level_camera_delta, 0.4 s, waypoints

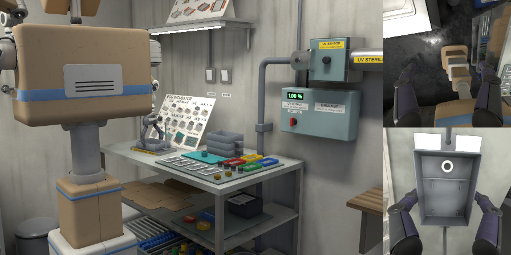R -207 415 1867, 11 99 -11, -66 -1 -75, 103, tips 0 -62 146, 0 57 146. L -721 60 1520, 0 100 1, 82 0 58, 126, tips 0 75 146, 0 -74 147. Base. Camera 458, 0 18 98, 100 1 0

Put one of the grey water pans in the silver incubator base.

R500501499500500500507t500495500i500505500 L500500500500500500500 B500500500
